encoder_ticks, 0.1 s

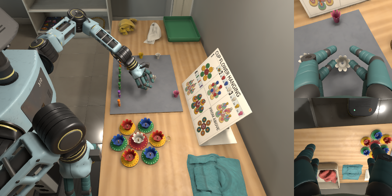R joints 156 66 -119 110 -55 112 134, 353 -300 363, 0 0 -100, 0 100 0, 112, tips 19 -66 131, 19 66 131, -19 66 131, -19 -66 131. L joints 104 76 -122 115 -116 37 -56, 541 293 82, 60 -20 -77, -31 -95 0, 25, tips 19 21 131, 19 -21 131, -19 -22 131, -19 21 131. Torso joints 649. Base. Camera 491 -485 881, 4 65 -76, 100 -2 3
3827,2797,691,3300,1425,3321,3576,112,19,-66,131,19,66,131,-19,66,131,-19,-66,131,3236,2911,665,3354,727,2467,1408,25,19,21,131,19,-21,131,-19,-22,131,-19,21,131,649,0,0,2048

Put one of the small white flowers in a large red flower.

3827,2798,691,3301,1425,3321,3576,112,19,-66,131,19,66,131,-19,66,131,-19,-66,131,3238,2911,666,3355,728,2469,1408,25,19,21,131,19,-21,131,-19,-19,130,-19,20,131,649,0,0,2048
